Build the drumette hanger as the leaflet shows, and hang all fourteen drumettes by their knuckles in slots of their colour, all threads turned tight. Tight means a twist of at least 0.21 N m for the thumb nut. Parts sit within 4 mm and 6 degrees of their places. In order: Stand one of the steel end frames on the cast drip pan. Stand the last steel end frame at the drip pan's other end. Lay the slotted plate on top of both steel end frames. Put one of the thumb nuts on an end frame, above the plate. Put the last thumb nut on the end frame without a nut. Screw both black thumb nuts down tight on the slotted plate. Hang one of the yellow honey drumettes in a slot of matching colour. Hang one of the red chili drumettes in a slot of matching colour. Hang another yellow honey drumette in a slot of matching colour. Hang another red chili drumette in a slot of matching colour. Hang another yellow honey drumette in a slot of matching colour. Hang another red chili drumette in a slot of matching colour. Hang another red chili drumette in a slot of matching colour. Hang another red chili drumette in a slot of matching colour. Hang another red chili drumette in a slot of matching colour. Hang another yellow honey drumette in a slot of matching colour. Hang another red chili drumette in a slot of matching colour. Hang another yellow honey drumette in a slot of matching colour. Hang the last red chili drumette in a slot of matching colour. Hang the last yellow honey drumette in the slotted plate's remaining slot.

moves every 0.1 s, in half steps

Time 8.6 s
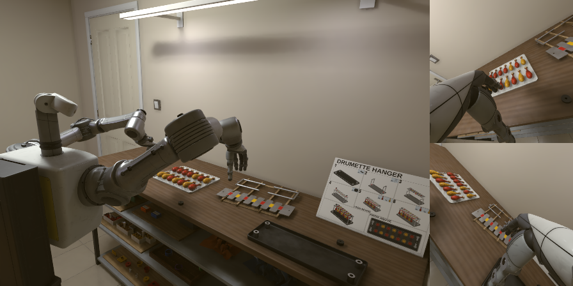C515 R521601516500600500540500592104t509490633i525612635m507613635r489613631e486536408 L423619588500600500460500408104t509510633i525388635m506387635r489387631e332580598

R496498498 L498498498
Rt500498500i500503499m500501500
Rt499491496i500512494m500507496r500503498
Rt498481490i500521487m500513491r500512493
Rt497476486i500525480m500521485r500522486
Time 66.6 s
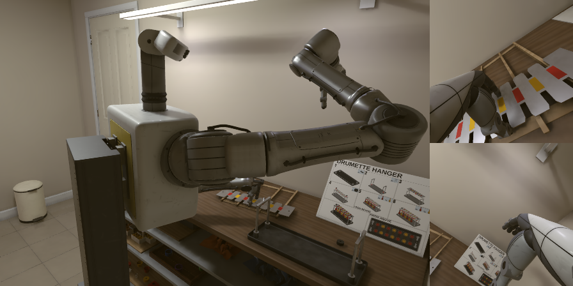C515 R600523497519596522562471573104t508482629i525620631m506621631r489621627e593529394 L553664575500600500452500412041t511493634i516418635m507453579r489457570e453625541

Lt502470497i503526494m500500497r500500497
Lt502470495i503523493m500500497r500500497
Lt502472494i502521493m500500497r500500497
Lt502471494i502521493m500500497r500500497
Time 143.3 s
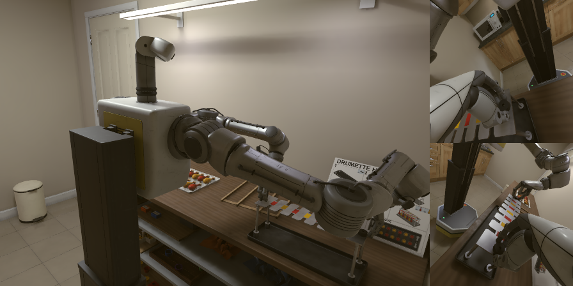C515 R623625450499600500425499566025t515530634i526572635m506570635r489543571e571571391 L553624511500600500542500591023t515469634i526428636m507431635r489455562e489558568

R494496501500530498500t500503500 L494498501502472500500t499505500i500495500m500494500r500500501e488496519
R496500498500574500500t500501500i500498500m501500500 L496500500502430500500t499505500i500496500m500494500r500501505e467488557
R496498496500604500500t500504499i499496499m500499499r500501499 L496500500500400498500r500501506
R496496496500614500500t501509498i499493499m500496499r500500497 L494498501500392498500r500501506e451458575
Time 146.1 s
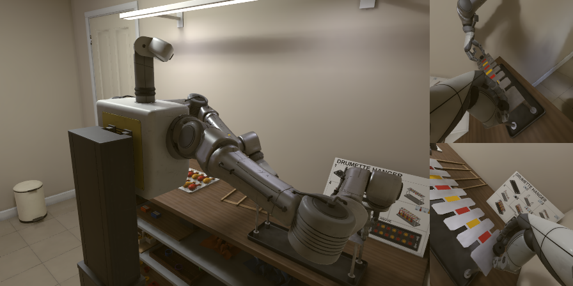C515 R623625450500600499534501594034t514525634i525576635m507576635r489543571e550570367 L553625511500600502436499577020t516468633i526433635m507430634r489455562e476544587

R498494500502426500500 L502496502498570500500t500491498i499505499m500505499r500499498e520498478
R496496500500424502500 L500496500498572500500t500491498e511572485
R496496504500410502500 L496500502498586502500t500491497r500498499
R496496504500394502500t500502500i500499500m500498500 L496498502498600502500t500493499i499504499m500503499r500499500
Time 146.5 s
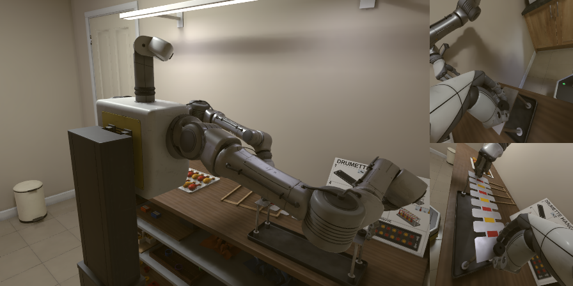C515 R623625450500600499476501597034t514525634i525576635m507576635r489543571e559569375 L553624511501600501486499599020t516467633i526433635m507431635r489454560e480551583

R498496500500386502500t501505500i500496500m500495500 L496498498498608502500t500498500i500501500m500501500r500501500
R498494498500394502500 L498498496498602502500t500501500i500499500m500499500
R496494498500434502500t501504500i500496500m500495500 L496498496500564502500
R494496501500474500500t501504500i500496500m500496500 Lt500501500m500499500
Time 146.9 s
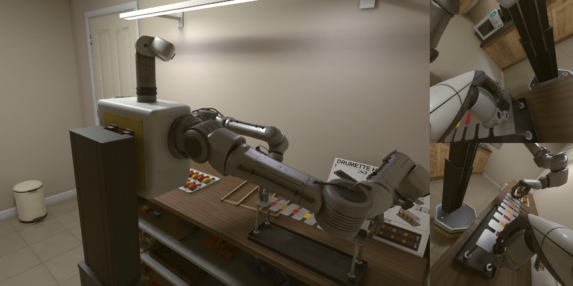C515 R623625450500600500426500568025t515530634i525572635m507571635r489543571e570571391 L554625511500600500540500592023t515469634i526430636m507429635r489455560e489558568

Ri500496500 L492498501502504500500t500501500i500500499m500499500
R492494499498510500500t500502499i500499499m500499499 L494498501500492500500t499504500i500498500m500497500e502492498
R496498498498552500500t500506498i500498499m500498499r500500497 L496498500500452500500t499506500i500492500m500495500r500501504
R498498498500592500500t501509497i499498499m500497498 L498498500502412500500i500493500m500496500r500501506
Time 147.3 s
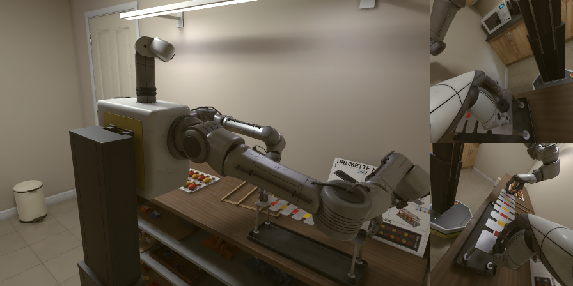C515 R623625450500600499442501582021t516532634i526570635m507569635r489543570e569571388 L553625511500600501521499598032t515474634i526426636m507425635r489456563e487556571

R494496499500610500500t500509498i499497500r500500497 L494498499502394498500t500502500i500496500r500501506e449466579
R494496497502610498500t500508498i499496499r500500497 L494496499500396498500r500501506e458438562
R496496498502598498500t500508498i500495499m500495499r500500497 L496496500498408496500r500500505e479414534
R498496498502584498500t500508498i500494499r500500497e456490454 L496498500498422496500e483432516
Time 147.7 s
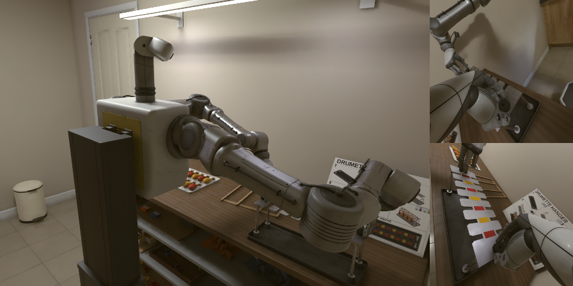C515 R623625450499600499511501599020t516533633i526570635m507569635r489543566e556566372 L553624511500600502454498589034t514475634i526424636m507424635r489457570e479544584

R498498500502576498500t500509498r500501497 L494500499498430498500r500500502e482494522
R496498500500580498500t500509498r500501497e462536475 L494500497498424498500
R496498502500590498500t500510498r500501497e461566488 L494498499498414498500
R496496502500600498500t500510497 L498496498498404496500
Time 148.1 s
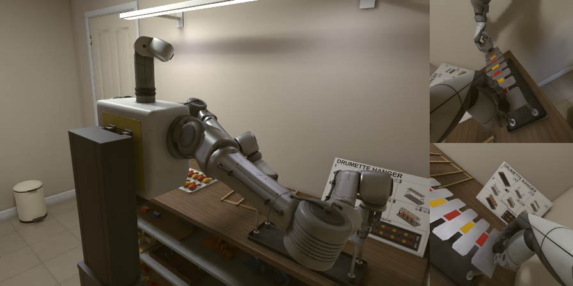C515 R623625450499600499558502581020t516532634i526569635m507568635r489544563e548572366 L553624511498600501418498557034t514475634i526424636m507424635r489457571e475550589

R496498502500608498500t501511497r500501498e484588524 L500498496500396496500
R498498502500616496500t500506498i499498499m500498499r500501500 L500498498502390496500t500498500i500504500m500503500
R500498502500618496500t500501500i500499500m500499500r500500501 L500498498502388498500t501496500i500506500m500505500
R500496502500598496500t500499500i500501500m500501500 L498498498502408498500i500506500
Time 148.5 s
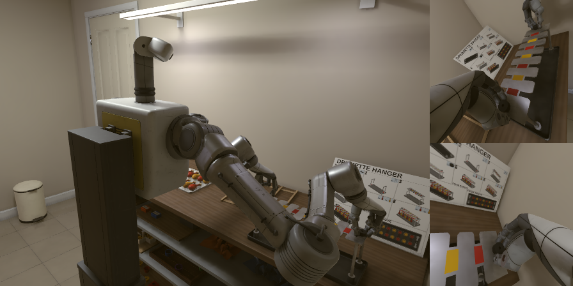C515 R623625450499600500600501506022t515531634i526569635m507568635r489545562e547589373 L553624511499600499403499476028t515472634i526428636m507427635r489457571e477567582

R498496502500554498500 L498498498502450498500t501497500i500505500m500505500
Rt500501500i500502500m500502500 Lt500497501m500504500
Rt500501500i500502500m500502500 Lt500500501
R496498500498480500500t500497500i500505500m500505500 L496498500502520500500t500498499i499502499m500500499r500500499
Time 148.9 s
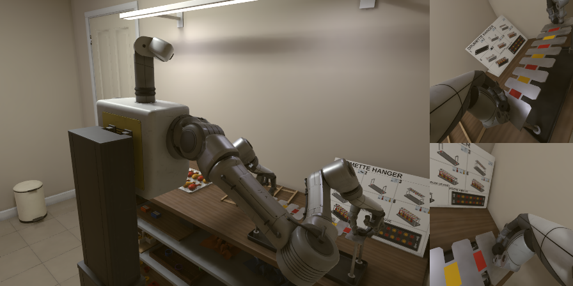C515 R623625450500600500600500493026t515528635i526571635m507570635r489545562e549593378 L553624511500600500406500465023t515471635i526432636m507431635r489457571e480570577

R498498500498436500500t499496499i500505500m500506500r500499504 L498500500502560500500t500493498i499504499m500502499r500500497e478470540
R498498500500400500500t499495499m500505500r500499506 L496500500500594500500t500493498
R496496498502384500500t500498500m500503500r500499506 L494498503500610500500t500492498m500503499r500500497
R496496498502384500500r500500505 L496498502498610502500t500491498i500504499r500500497e482422540
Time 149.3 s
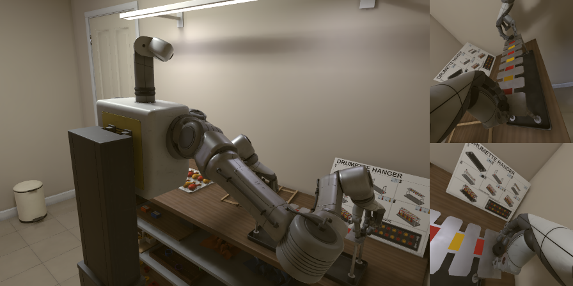C515 R622625450499600499587502550035t514524634i526576635m507575635r489544568e546581368 L553625511500600502402499519021t515469634i525433635m507431635r489457568e474563586

R498496498502392500500r500500503e525404484 L498498502498604502500t500492498r500500497
R500496498504400500500t500501500 L498498502496598500500t500490498i499507499m500505499r500500497
R500496500504412502500r500500501 L500496504496584500500t500490498r500499497
R498496500502424502500 L502496502498570498500t500490498i499506498r500499497e525458472
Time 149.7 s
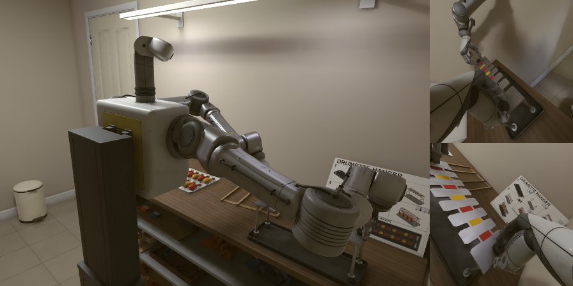C515 R623625450500600499527501596035t514525634i526576635m507576635r489544571e552565367 L553625511500600501441499581020t515469634i526433636m507432635r489456564e478540586

R498494500502430502500 L500496500500566500500t500490498r500499497e511546487
R496496502500418502500 L496498502500578502500t500490498e510604483
R496496504500398500500 L496498502498596502500t500491498i499505499r500499498
R496496502500386500500t501504500i500496500m500496500 L498498500498610502500t500496499i499503499m500502499r500499500
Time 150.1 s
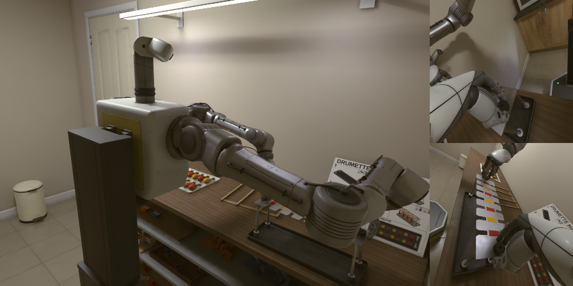C515 R623625450501600500464501593034t514525634i526576635m507576635r489544571e561568377 L553625511500600501496499600020t515469634i526433636m507432635r489455561e480554582

R498496500500384502500t501505500 L498498496498612502500t500501500i500501500m500501500r500500501
R498494498500414502500i500495500m500496500 L498498496498582502500i500500499m500499500e554510413
R496494500500460502500t501504500i500495500m500496500 L496498496500538502500t500501500r500501501
R492494501498490502500t501503500i500498500m500496500 L494496501502510500500t500501500i500499500m500499500
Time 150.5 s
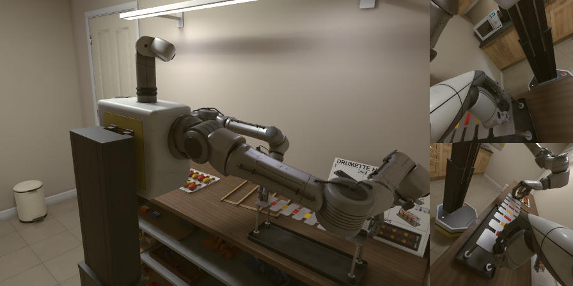C515 R624625450500600501425500566025t515530634i526571636m507571635r489544571e571570391 L554625511500600500542500591023t515470634i526431635m507431635r489455562e489557568

R490494501498500500500t500499500m499500500 L492496501502500500500t500503500i500499500m500498500
R494496501498534500500t500503499i499498499m499500499r500500499 L494496501500468500500t499506500i499494500m500494500r500500502
R498500498498578500500t500506498i499497499m500499499r500500497 L498498500500426500500t499505500i499493500m500494500r500501505
R498500496500606500500t500507498i499496499m500497499 L496498500500400498500t500502500r500501506e445478583
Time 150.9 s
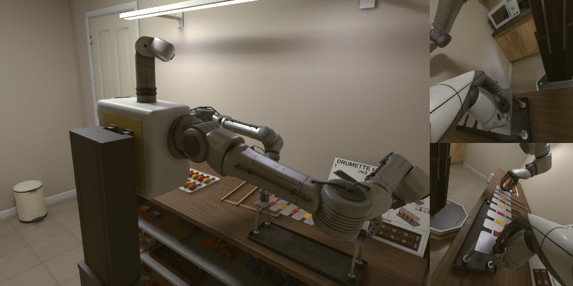C515 R623625450499600499452501587022t515532634i526570635m507570634r489544569e567569385 L553625511499600501510499599034t514475634i525425636m507425635r490456566e485557574

R496496496500614498500t500507498i499496499r500500497 L494498501502392498500i500498500r500501506
R494496499502606498500t500508498i499495499m500497499r500500497 L494496499500400498500r500500504e470422547
R496496498502590498500t500509498i499494499m500496499r500500497 L496498498498416496500
R498498498502580498500t500509498r500500497e478486474 L496498498498426496500e480478522
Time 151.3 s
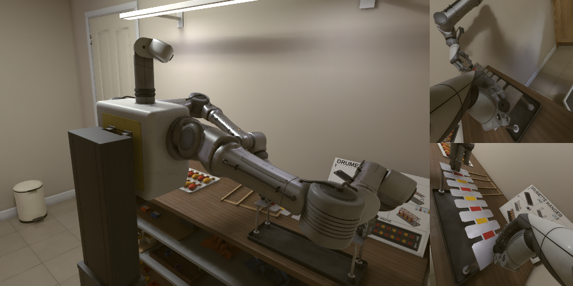C515 R623625450499600499519501598021t516532633i526569635m507569635r489544566e555563370 L553625511499600502447498585035t514475634i525424635m507424635r489457571e479543585

R498498500500580498500t500509498r500501497e463514471 L496498498498424498500
R496498502500588498500t500509498r500501497e454582482 L494500499498416498500e470592521
R494498503502596496500t500510498r500501497e456616500 L496500498498408496500
R496498500502608496500t500510498 L498498498500398496500
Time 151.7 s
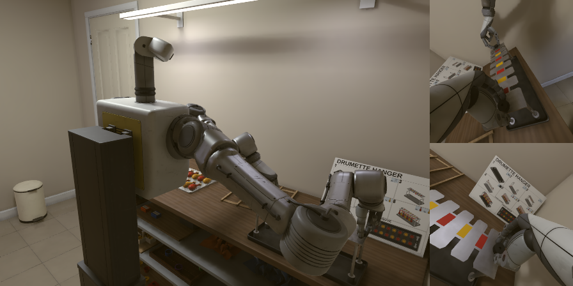C515 R622625450499600499574501567020t516532634i526569635m507569635r489545562e547575366 L553625511499600500408499539035t514475634i525424635m507424635r489457571e473556589

R498498500500614498500t500507498i499497499m500497499 L500498498502392496500t500498500i500502500m500502500
R500498502500618498500t500502500i500499500m500499500r500500501 L500498498502388498500t501495500i500505500m500505500e535564441
R500498502500608498500t500499500i500500499m500501500 L500498498502398498500i500505500
R498496502500568496500t500499500i500501500 L498498498502436498500t501496500i500505500m500505500
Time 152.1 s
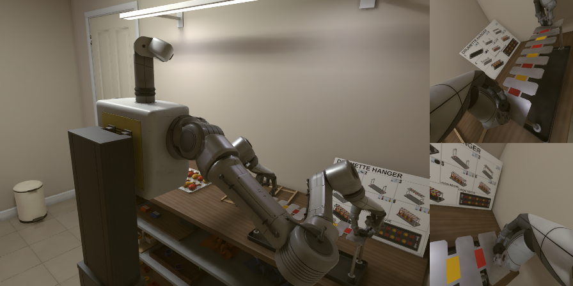C515 R623625450499600501600501497023t515530634i526569635m507570635r489545562e548591376 L553625511500600499405499468026t515470634i525429636m507429635r489457571e478571579

R496496502498526498500m500501500 Lt501496500i500504500m500504500
Rt500500499i500502501m500502500 Lt500499500i500501500m500501500
Rt500498499i500504500m500504500 Lt500496499i500502499m500501499r500500499
Rt499495500i500506500m500505500r500499503 Lt500493498i499503499m500502499r500500497
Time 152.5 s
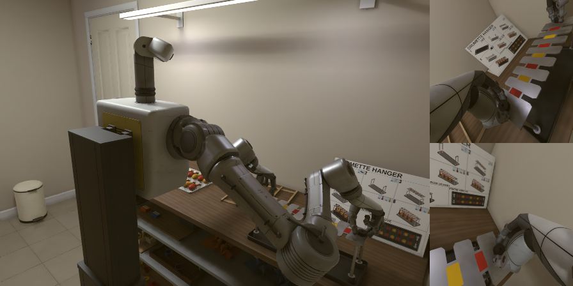C515 R623625450500600500600500492027t515529633i526572635m507572635r489545563e550593379 L553625511500600500407500464022t515469634i526430635m507431635r489457570e479572577

Rr500499506 Lt500494498
R498500498500476500500t500498500r500499506 L498496500500524500500t500493498i499505499m500504499r500500497
R498498498500430500500m500501500r500499505 L498498500500566500500t500493499r500500497e476466544
R496496498500396500500 L496498500500598500500t500493499i500506499r500500497
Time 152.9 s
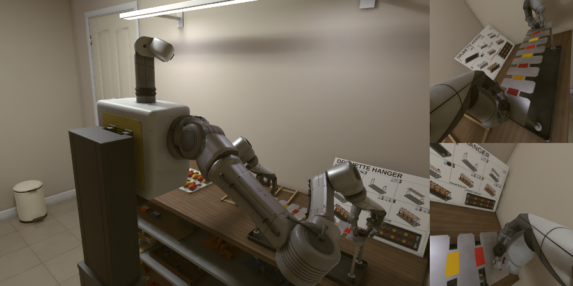C515 R623625450499600499599501513034t515526634i526576635m507575635r489544569e548590374 L553625511500600501401500483020t516468634i525431635m507433635r490457567e477569581

R494496499502384500500r500500502e487420447 L494498501500610500500t500491498r500500497
R496496498502386500500t500499501 L496498500498608500500t500490497r500499497
R500496498502392500500e527410487 L496498500498604502500t500490497i499506498m500504498r500499497
R502496498502400500500 L498498500496596502500t500491497
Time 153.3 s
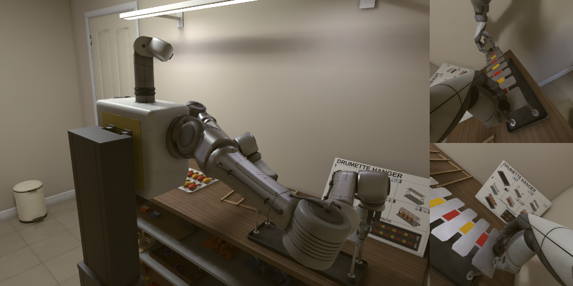C515 R623625450500600498552502585035t514525634i526576635m507576635r489543571e548572366 L553625511499600502422498563019t516468634i526431635m507433634r489456562e474553589

R500496500504412502500e525466512 L498498502496584500500t500491498r500499498e532400473
R496496500504422502500 L500496502498572498500t500490497m500503499e522476478
R494494501502422502500 L498496500500570500500t500490498r499499499e511554485
R496494502500410500500 L496498500500584502500t500490498r499498499
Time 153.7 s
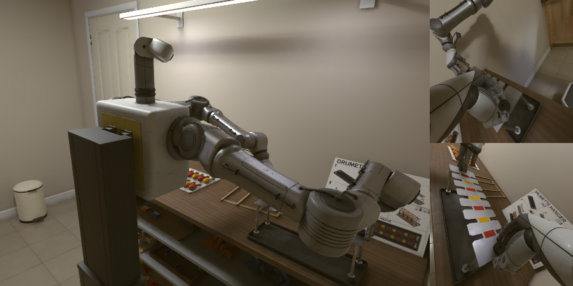C515 R623625449500600500497500600035t514525634i526576635m507576635r489544571e555568371 L553625511501600502466499594019t516468634i525431635m507433634r489454561e478546585

R496496504500396500500t500502500i500499500m500499500 L496496500498598502500t500492498i499504499m500502499r500499499
R498498502500388502500t501506500i500495500m500496500 L496496498498608502500t500497499i500502499m500501499r501500500
R498496500500390502500 L496496498500606502500t500501500i500501500m500501500r501501501
R496494498500424502500t501505500i500495500m500496500 L496496498500572502500i500500499m500500499
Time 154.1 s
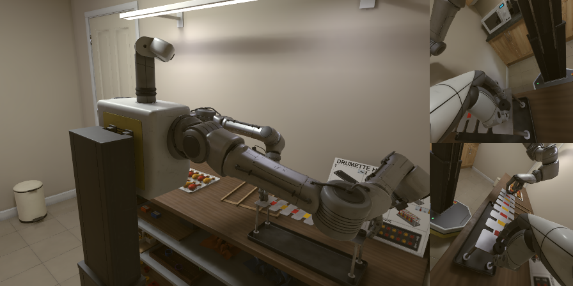C515 R623625450500600501435500576027t515529634i526573635m507573635r489544571e568571387 L553625511501600500530500596021t516468634i526430635m507432634r490454561e487558572

R494494499498466500500t501504500i500498500m500496500 L494496499t500502500i499500500m500499500
Rt500501500m501500500 L490496501502506502500i500500499m500498500
R492494501498506500500t500505498i499497499m500499499r500500499 L490498501502496502500t500503500i500498500m500497501e505494491
R496496500500542500500t500504498m500500499r500500497 L496500500502460500500t499505500i500495500m500494501r500501502e484492528
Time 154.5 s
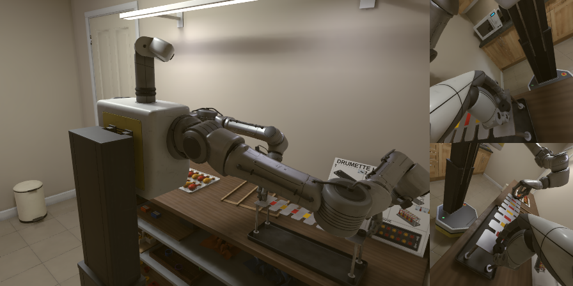C515 R623625450500600500428500569022t516532634i525571635m507571635r489544570e570571391 L553625511500600500539500592026t515471634i526428635m507430635r490454561e489558568

R498500498500586500500t500505499i500497500m499497500 L500500500502420500500t499505500m500494501r500501506
R496498498500610500500t500505499i500496499m500498500r500500497 L496498502500396500500t500503500e449476579
R494496499500612498500t500506499i500495499m500497500r500500497 L494496501500392498500m500498500r500501506
R496496498500600498500t500507498r500500497 L494496501500404496500r500501505
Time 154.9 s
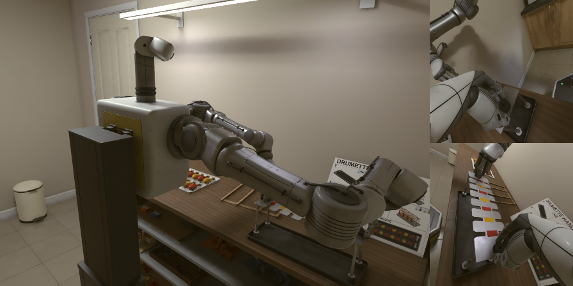C515 R623625450499600498484501599020t516533634i526570635m507569635r489544567e560567376 L553625511499600502478498597034t514475634i525424635m507425635r490456567e480551582

R498496498502588498500t500508498i499495499m500497499r500500497 L494498499498418496500e486428523
R500498498502580498500t500510497i499494498r500501497e478488474 L496498498498426498500e484474520
R498498500502580498500t500510497r500501497e459534472 L496500496498424498500
R494498503502588498500t501510498i499493499m500497499r500501497e453596488 L494502497498414498500
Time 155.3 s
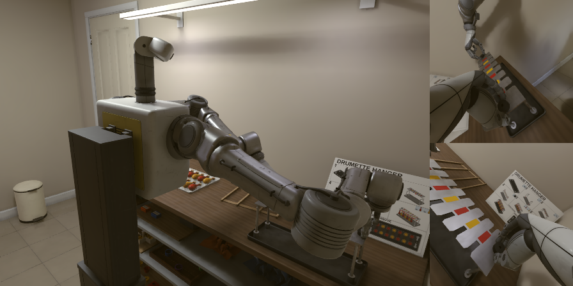C515 R623625449498600499542502591019t516533634i526570635m507568635r489544563e551566367 L553625511498600502429498571034t514475634i525424635m507424635r490456571e476546588

R494496503500600496500t501510498r500501498e458616506 L496498498498406496500
R496496502500610496500t501510498 L498496500500396496500
R498498502500616496500t500506498i499496498m500498499 L500496500502390496500t500498500i500502500m500503500
R500498502500618498500t500501500i500500499m500500499r500500501 L500496498502388496500t501496500i500504500m500505500
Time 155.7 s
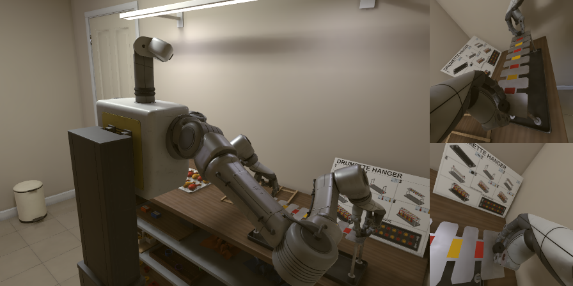C515 R622625450499600500596501528020t516532634i526569635m507568634r489545561e545587370 L553624511499600500400499497032t515474634i525425635m507426635r490456571e475565585

R500496502500600498500t500500499i500501500m500501500r500499501 L500498498502404498500t501496500i500504500
R498496502498558498500i500502500m500502500 L500498498502444498500t501496500i500504500m500505500
Rt500501499 Lt500497500i500504500
Rt500501500i500502500m500502500 Lt500497500i500504500
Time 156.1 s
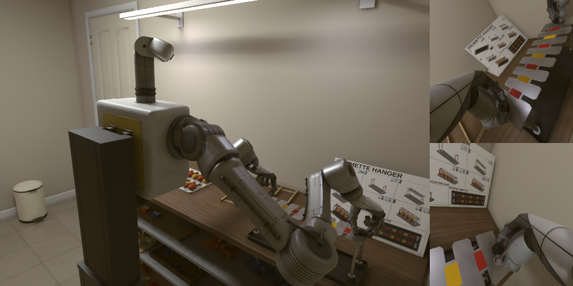C515 R623625450499600500600501492024t515530634i526571635m507569634r489544562e549595379 L553625511500600500407500464023t515470634i525430635m507431635r490456571e479572577

R496496502500484498500t500498500i500505500m500504500 L494498501502516500500t500498500i500500499e497486510
R498498500500440500500t499495500i500505500m500506501r500499504 L496498500500556500500t500495499i500500499m499503499r499500498
R498498498500402500500t499495500r500499506 L498498500500592500500i500501499r500500497
R496496498502386500500r500499506 L496498500500610500500t500495499i500502500r500500497e469442555
